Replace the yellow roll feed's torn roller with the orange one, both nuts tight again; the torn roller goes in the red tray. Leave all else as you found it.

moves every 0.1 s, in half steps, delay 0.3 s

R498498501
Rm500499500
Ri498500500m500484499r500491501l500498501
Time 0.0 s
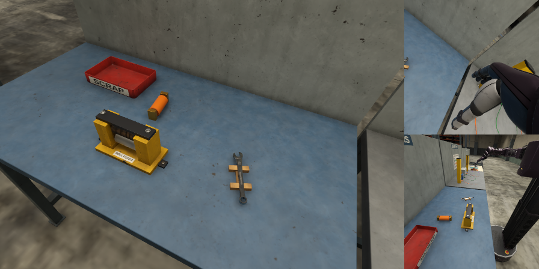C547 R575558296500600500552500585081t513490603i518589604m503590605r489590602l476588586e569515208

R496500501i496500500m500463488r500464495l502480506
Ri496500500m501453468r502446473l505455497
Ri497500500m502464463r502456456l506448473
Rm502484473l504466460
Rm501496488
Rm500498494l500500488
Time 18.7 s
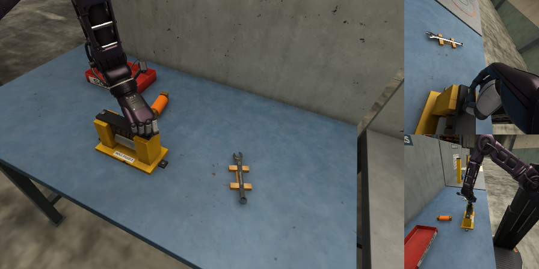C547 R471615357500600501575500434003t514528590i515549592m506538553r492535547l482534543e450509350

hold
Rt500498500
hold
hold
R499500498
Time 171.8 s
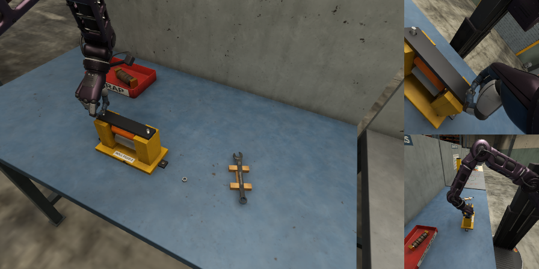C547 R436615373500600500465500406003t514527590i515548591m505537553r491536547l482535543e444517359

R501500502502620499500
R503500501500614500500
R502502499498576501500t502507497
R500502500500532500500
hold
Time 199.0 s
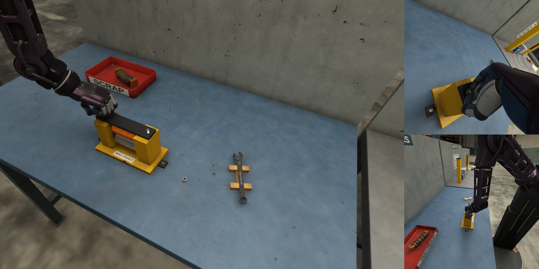C547 R438616373500600500598500518006t514524590i515550592m506537562r491534556l482533550e417506361

R495500497499622503500t501505498i501494497m500500497r500500498l501500498
R493502498499622503500t501506498r500500498
R493502498501624502500m500500497r500500498l500500498
R496502499500622500500t500505498r500500498l500500498
R496500499500622500500
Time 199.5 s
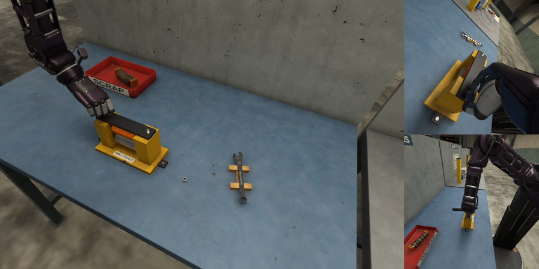C547 R437615373500600500583500444003t515527590i515549591m506537558r492534552l483533547e427510361

R496500501500622500500m500500498r500500498l500501498
R496500501500622500500
R498500501500622500500
R498500501500620500500m500501498r500501499l500501499
R499500503500620500500
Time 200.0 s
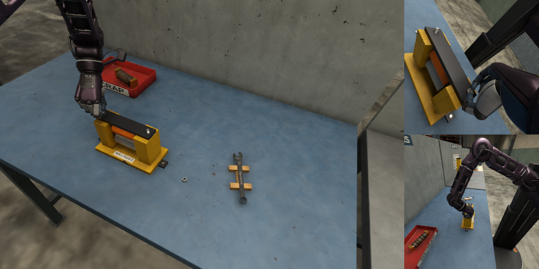C547 R436615373500600500494500400003t515527590i515549591m506537555r492534549l482533544e439517361

R499500503500620500500
R501500502502620499500
R500500500502614499500t500505498i501495498r500501499
R502500499500578500500t500502499i500498499
R499500498500528500500t500499500i500501500r500499500
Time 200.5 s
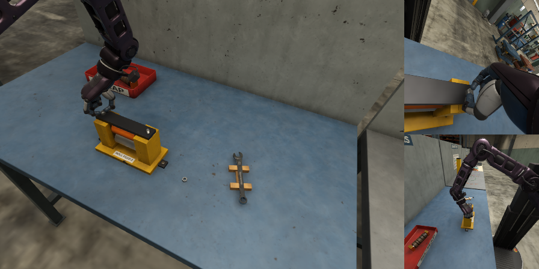C547 R436616374500600500411500454004t515527590i515549591m506538553r492534548l482535543e448515355

R497500499500464500500t500497500i500502500r500499501
R495500497500414500500
R495500497499386498500
R495500497499378498500t500501500i499502500m500500502r500500501l500500501
R496500495499378498500m500499505r500500503l501498502e462520532
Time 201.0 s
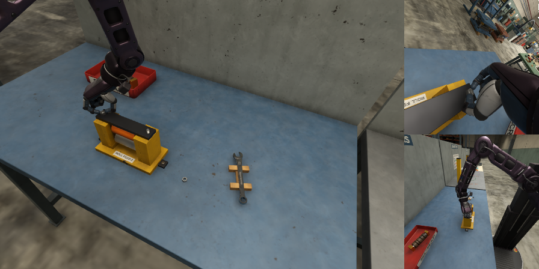C547 R437615374500600501402500480006t515525590i515551591m506538552r492534548l482535543e452513351

R498500494500378500500l500499504
R499498496500380500500i500501500m500499505r500499503
R499498496499380498500t500500501r500500502
R499498496499378498500r500500502l500500501
R501500496499378498500
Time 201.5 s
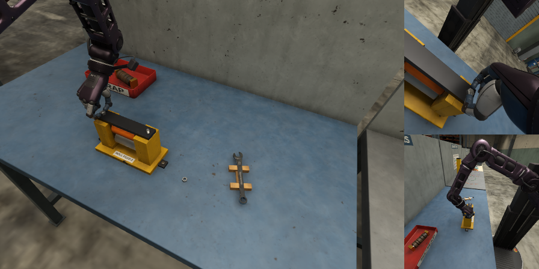C547 R436616373500600501466500406007t514525590i515553591m506537557r492534551l482533546e444517359

R501500496499378498500e450476508
R501498497502380499500l501500501
R501498497500380500500m500500501r500500501
R502498499500380500500m499500502l500500501
R502498499501380497500r500500502l500500501
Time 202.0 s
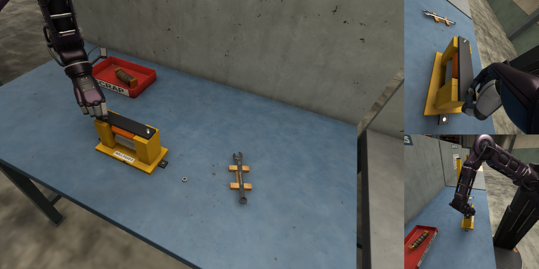C547 R437616373500600500563500422007t515525591i515553591m506536559r492534553l482533547e434514362

R502498499502386499500i500496501m500500502l500499502
R499498496500424500500
R499498498500468500500i500495500
R500500500500494500500i500499499
Rt500503499i501497498m500500499r500500499l500500499
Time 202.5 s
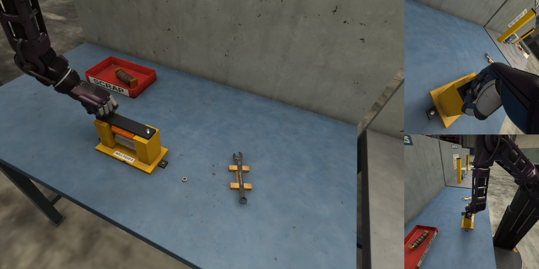C547 R437616373500600500599500510006t515525591i515552592m505536562r492534555l482533550e421507361

Rt500506498i501495497m500500497r500500497l501500498
R497498499t501507497i501494497
Rm500500497l501500498
R499498498500520500500i501493497m500500497r500500498l500500498
R499498498502564499500r500500498
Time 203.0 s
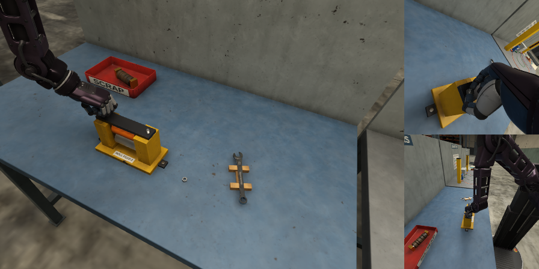C547 R438616373500600500599500517003t514527590i515550591m506536560r492534554l482532549e420506361

R497498499502602499500t500506498m500500497r500500498l500500498
R496498499500618500500r500500498
R495500497499622503500
R495500497501622502500t502506497m500500498r500500498l500501498
R496500499501622502500
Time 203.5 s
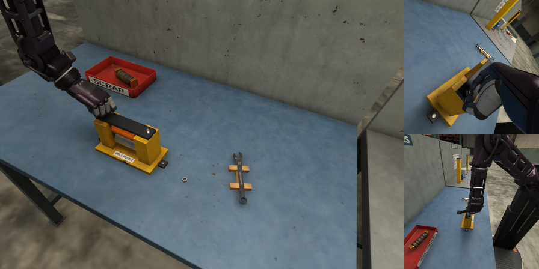C547 R437616373501600501596499471003t514527590i515549592m506536556r492534551l482533546e422508361

R496500499500622500500
R496500501500622500500m500501499r499501499l500501499
R496500501500622500500
R498498501500622500500
R498498501500622500500
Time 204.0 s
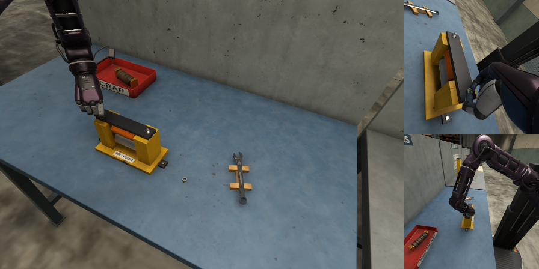C547 R437616373500600500525500403002t515528590i515549592m506536554r492534549l482533544e435515361

R500498500500622500500r500501499l500501499
R500498500501620502500
R500498500501620502500
R500498500500620500500
R502498499499602498500t500503499i501496498e524480471
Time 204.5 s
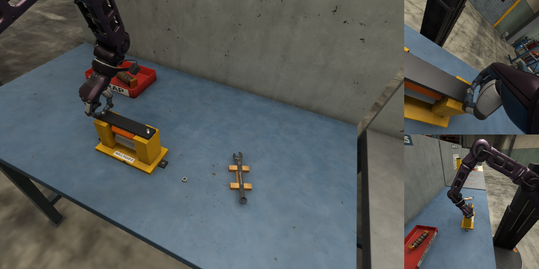C547 R436616374500600500429500429003t515527590i515549592m506537553r491535548l482535543e445516358

Rt500501500i500499500
R499500496502496499500t500498500i500502500
R497500497502436499500t500496500i499503500
R495500497500396500500
R495500497499380498500i500502500
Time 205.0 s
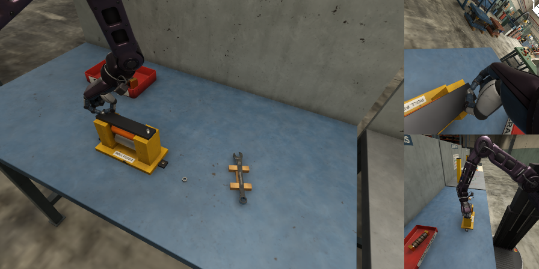C547 R437615374500600500400500496004t514527590i515549592m506537553r491535547l482535543e452512351

R496500495499378498500t500501500i500502499m500499504r500500503l500499503
R498500494499380498500m500500505r500499503
R498498494499380498500m500500505r500499506l501498505
R499498496499380498500m500500505l500500503
R499498496499378498500m500500504r500500504e457494517
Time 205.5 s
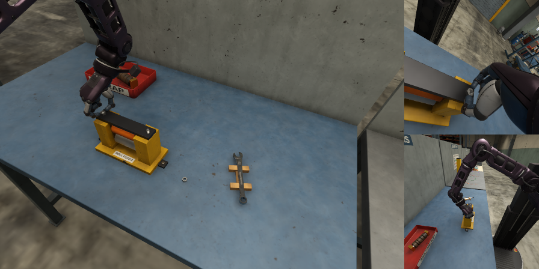C547 R436616374500600501440501420008t514524590i515553592m506537555r492535549l482535544e446516357

R501500496499378498500l500500501
R501498496499378498500
R501498497500380500500
R501498497500378500500r500500501l500500501
R501498497500378500500m500500501e436464498
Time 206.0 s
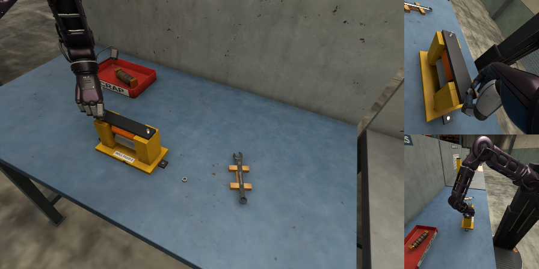C547 R437616373500600500538500407008t514525590i515554591m506537561r492534554l482534548e436516361

R502498499501380497500
R502498499501382497500
R499498498500402500500t500504500i500496500l501499501e479486494
R499498498498442501500
R500500500i500496500
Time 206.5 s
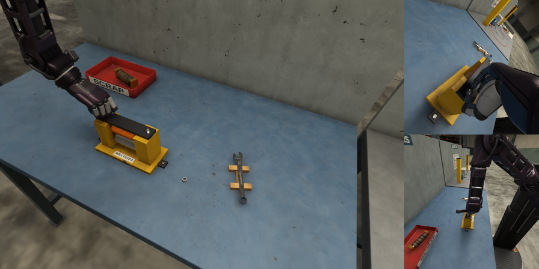C547 R437616373501600501599499485008t515525590i515554591m506537562r492534555l482534549e422508361

Rt500502500i500501500
R499500498502520499500t500499499i500499499
R499500498502562499500t501502498i501496498m500500498r500500498l500500499
R500500500502600499500t501504497i501493497m500500497l500500498
R496500499501618502500r500500497l501500498
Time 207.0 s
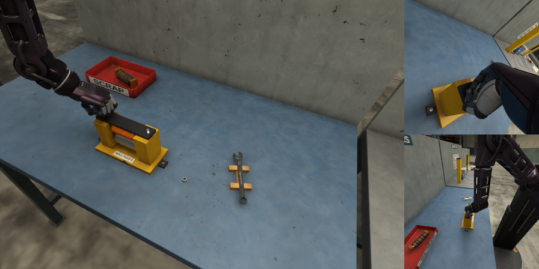C547 R437616373500600500598500519003t514528590i515551592m506537562r492534555l482533550e419506361

R494500500501622502500t501507498i501494498m500500497l501500498
R494500500499624503500r500500498l501500498
R496500499501622502500m500500497r500500498l500500498
R496502499501622502500r500500498l500500498
R496502499500624500500
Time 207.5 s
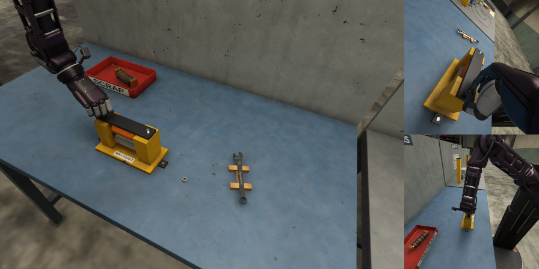C547 R437615373501600501578500438003t514527590i515549591m506537559r492534553l483533548e426510362

R496502501500624500500m500500498r500500498l500500498
R498502501500624500500
R498502501501622502500
R498502501501622502500m500500498r500501498l500501499
R498502501500624500500
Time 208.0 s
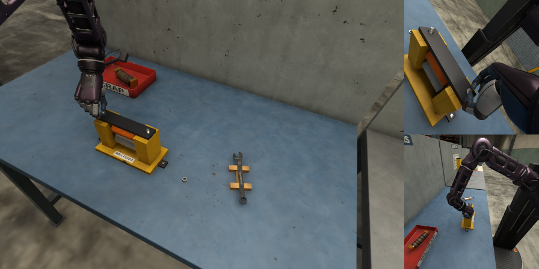C547 R436615373501600500487500401003t515528590i515549592m506537555r492534550l482533545e439516361

R500502500500624500500
R500502500500622500500
R500502500500606500500t500504499i500496498
R499502498500562500500t500501500i500499500
R499502498500506500500t500498500i500502500
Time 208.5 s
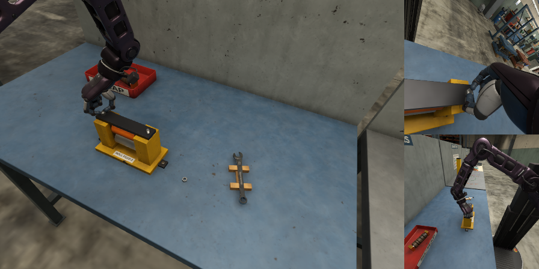C547 R436615374500600501408500460003t515527590i515549591m506537553r492535548l482534543e448515355

R497502497500446500500t501497500i500503500
R495502497499404498500
R495500497499386498500
R497500497499382498500t500501500i500502500m500500503r500500502l500500501
R499498496499384498500t500501500e463518529
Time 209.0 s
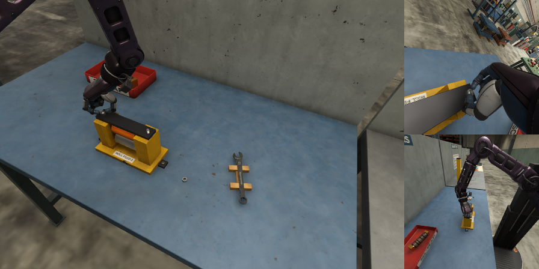C547 R437616374500600501404500474006t514525590i515551592m506537553r492535548l482534543e452513352

R499498496499402498500t500504501i500495500m499500509r500499507l500499506
R497498497500442500500t500504501i500495500
R497500499500480500500i500495500
R499500498500500500500t500499499i500499499
R499500498500518500500t500502498i501497498m500500499
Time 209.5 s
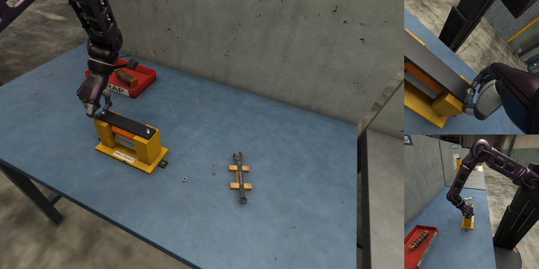C547 R436616374500600500462500407004t515527590i515551592m505536559r492534552l482533547e443517359

R499500498500550500500t500505497i501494497m500500497r500500498l501500498
R500500500500580500500t500506497i501494497
R500498500500596500500t501506498m500500497r500500497
R500498500500598500500t501507498i501493497m500500497l501500498
R500500500500598500500r500500498
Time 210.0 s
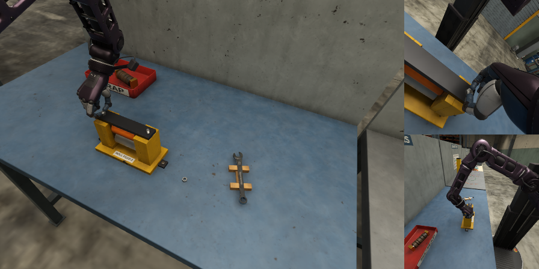C547 R436616374500600500447500415003t514527590i515549591m505537560r492534554l482533549e444517359

R500500500500600500500t501507497m500500497r500500498l500500498
R500500500500600500500
R502500499500586500500m500500498r500500498l500500498
R501500497500552500500m500500498r500500498
hold
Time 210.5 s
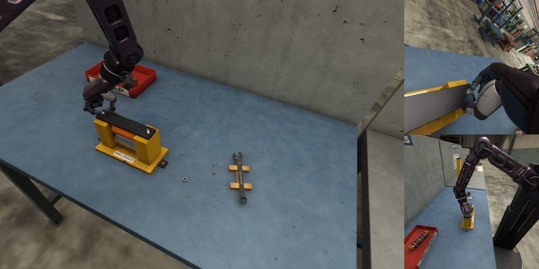C547 R437615374500600500402500482003t514527590i515549592m505537556r492534551l483533546e451513353

hold
Rt503507497m500501499r499501499l500501499
Rt502506498i501494497
Rt501502499i501497499r500500499
R499500498500496500500t500499500i500501500m500499501r501499501l500499501
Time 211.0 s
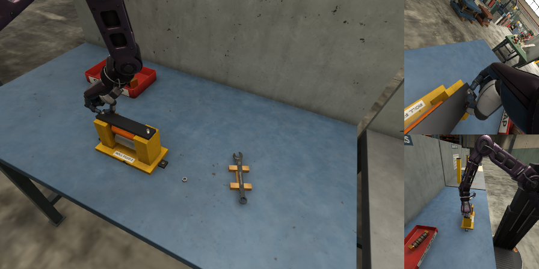C547 R437615374500600500401500513003t513527590i515549592m505537554r492533549l483533544e455511348

R497500499500470500500t500497500i500503500
R497500497500438500500t499496501i499504500
R495500497500414500500t500497500
R495500497500406500500t500499500i499503500m500500502r500500501l500500501
R495500497500406500500t501500500m500500505r499500502
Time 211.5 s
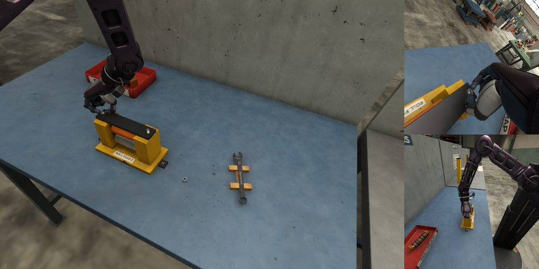C547 R437615374500600500400500501005t513526590i515551592m505537554r492533549l482533544e454511349

R497500497499406498500i500501499m500500505r499501504l500501503
R497500497499406498500m500500505l500500503e469516527
R499500496499408498500t501503500i501496500m500500504r500501504l500500504
R497500499500436500500t501505500i501495500r500500503
R497500499500470500500
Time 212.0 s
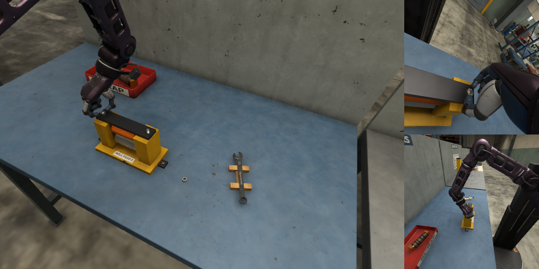C547 R436616374500600500429500430009t514524591i514555592m505536559r492533552l482533546e448516356

Rt500503500i500495500
R499498496500502500500t500498499i500498499
R499498496500508500500t500503497i501494497m500500499r500500499l501500499
R499500498502514499500t501508495i502491494m500500497r500500497l501500498
R500500500502532499500t501511495i502490494
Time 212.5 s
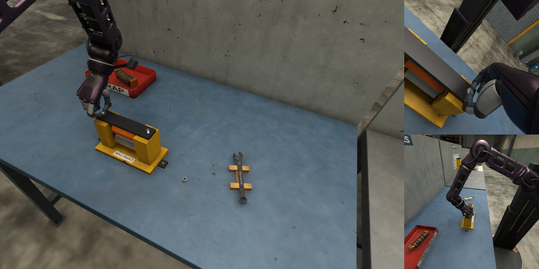C547 R436616374500600500460500409003t515527591i515550592m505536562r492534555l482533550e443517359

R500500500500554500500t502511495i502489494m500500497l501500498
R500500500500570500500t502512495m500500497r500500498l500500498
R500500500500574500500r500500498
R500500500500570500500m500500497r500500498l500500498
R500500500500564500500
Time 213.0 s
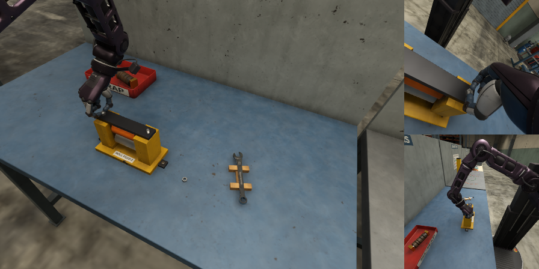C547 R436616374500600500436500423003t514527590i516549591m505536559r492534553l483533547e445517358

R500500500500552500500m500500498r500500498l500501498
R500500500500540500500t504510495i502490494m500500498l500500499
R499502498500522500500t502504498i501496498m500500499r500500499
Rt500499500i499501500m500500501r500500501l500500501
Rt500497500i499503500l500500501
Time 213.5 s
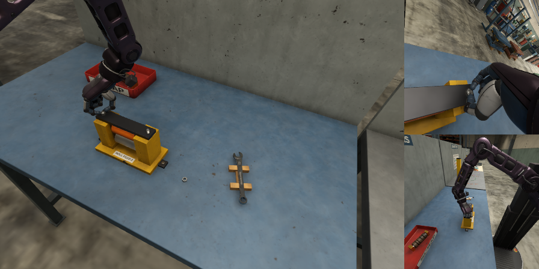C547 R437615374500600500406500465003t512527590i516549592m505536555r492534550l482533545e450514354

Rt500495501i499505500
Rt501494500i499507500m500500503r500500502l500500501
Rt502498500m500500505l500500501
Ri499502500m500500505l500500501
R497490499i499500500m500500504r500500502l500500501
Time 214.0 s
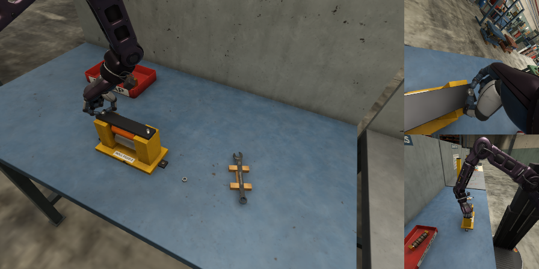C547 R437616374500600500404500472008t512524591i516553592m505536555r492533551l482533545e450514353

R497470499l500500501
R504450494502494499500r500500502l500500501
R521436480502480499500r500500502l500500501
R547434463500462500500m500500501l500500501
R575440445498442501500l501500503
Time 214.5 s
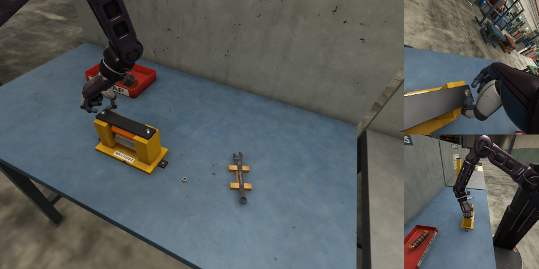C547 R437612374500600500404500471011t514523590i514556592m505536562r492533553l482533547e450512353

R594454435498426501500
R606470426499418498500
R612490425499414498500
R613512428499414498500
R611534435497414499500
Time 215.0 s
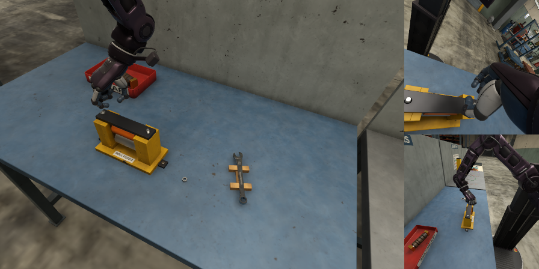C547 R453599363499600501425500434011t514523590i514556592m505536562r492533555l482533550e449502347

R607556441499418496500
R599576448499424496500
R586592454499434498500
R572604463499444498500
R556614471499456498500
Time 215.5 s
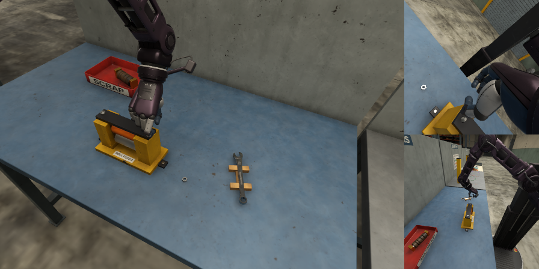C547 R480605347500600501484501401011t514523590i514556592m505536562r492533555l482533550e453505346

R536612482499470498500
R520596489501484497500
R507568496501492497500
R499536498
hold
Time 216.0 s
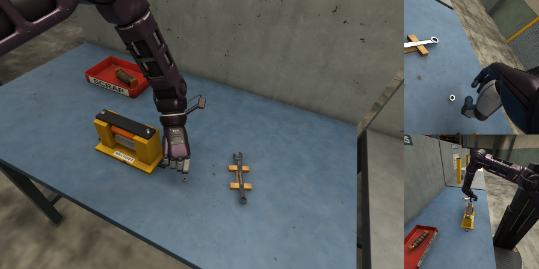C547 R495631340499600500522500402011t514523590i514556592m505536562r492533555l482533550e459525352

hold
hold
R497516499
R497534497
R497538499500502500500
R496530499
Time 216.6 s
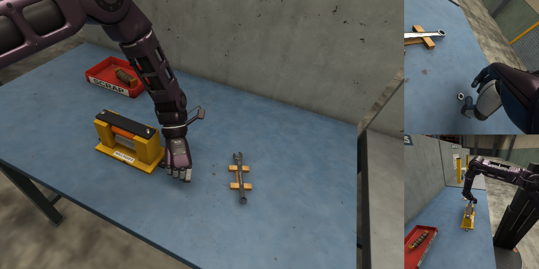C547 R495637340500600500524500403011t514523590i514556592m505536562r492533555l482533550e459534355

R497524499
R497522499t501505500i501495500
R497514499499498498500
Ri501495500
Ri500496500
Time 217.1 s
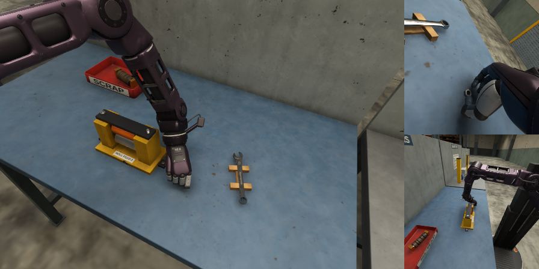C547 R495645340500600500523500403011t514523590i514556592m505536562r492533555l482533550e458542356

Ri500496500
Rt500498500i500499500
Rt500500499i500498499m500500499r500501499l500500499
Rt501504498i501496498m500500497r500500497l500500498
Rt501505498
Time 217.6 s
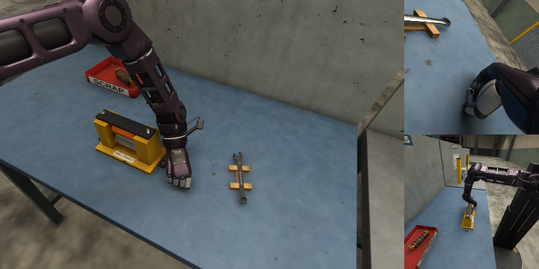C547 R495647340500600500524500403003t515527590i515550591m505536562r492533555l482533550e458543357

Rt501506498i501494498m500500497l500500498
Rm500500497r500500498l501500498
Rt500506498r500500498
R498496501i501494498m500500497r500500498l500500498
R496486501r500500498l500500498
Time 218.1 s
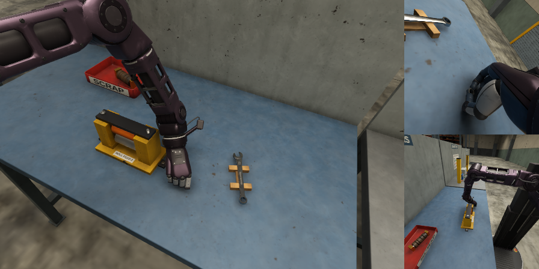C547 R495647340500600500524500403003t515527590i516549591m505536559r492533552l482533548e458544357

R496468501500498500500m500500497r500500498
R493446504500494500500
R490424514500482500500m500501498r499501498l500501498
R481404532500466500500
R474392547500450500500
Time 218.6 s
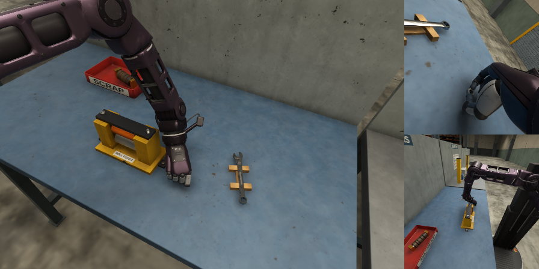C547 R495643340500600500525500403003t515527590i515549591m505536555r492533549l482533545e458541356

R467390558500438500500
R454398558500426500500
R434410554500416500500i501494497m500501499r500501499l500501499
R418436540499414498500
R410470520499420498500
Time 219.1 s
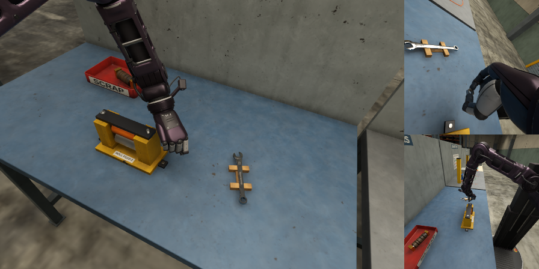C547 R490619350500600500558500418003t514527590i515549591m505537553r491534548l482534543e453517353

R423504505500442500500
R453522497499468503500
R482524498501488502500
R497514497501496502500
hold
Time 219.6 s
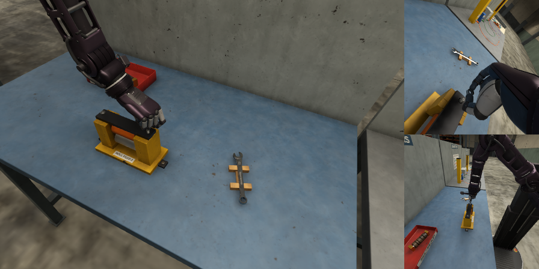C547 R472610356501600500594499467003t514527590i515549591m505538552r492535547l482535543e431503356

hold
hold
R500500500
R500502500
R499504498
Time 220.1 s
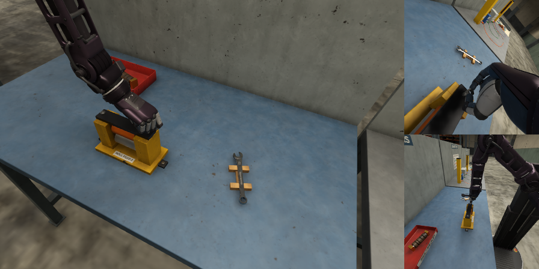C547 R471613356500600500595500470004t514527590i515549592m505538552r492535547l482535543e430505357

R499504498500506500500e512506498
R499504498499532498500e527506493
R499504498500560500500
R499504498500582500500
R497504499501600502500
